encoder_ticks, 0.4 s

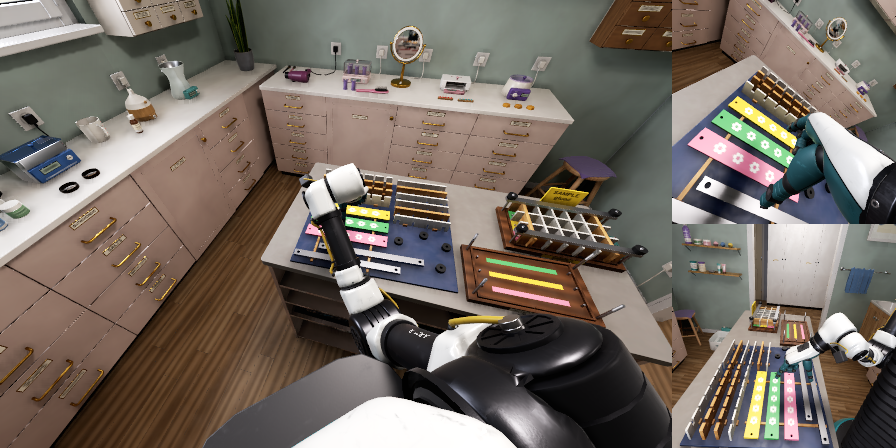R joints 24 0 99 -23 -91 32, 526 -298 144, 2 -2 -100, 78 -63 3, 72, tips 15 -12 123, 15 105 124, 6 44 75, -10 40 66, -21 39 60. Torso joints 433. Base. Head -26 48. Camera 64 -38 674, 60 -29 -75, -44 -90 0
2325,2050,3177,1788,1009,2406,72,15,-12,123,15,105,124,6,44,75,-10,40,66,-21,39,60,433,0,0,2048,1753,2594

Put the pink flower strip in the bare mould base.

2285,2053,3140,1796,1080,2433,48,15,3,125,15,86,126,6,44,74,-10,39,66,-21,39,60,433,0,0,2048,1754,2594
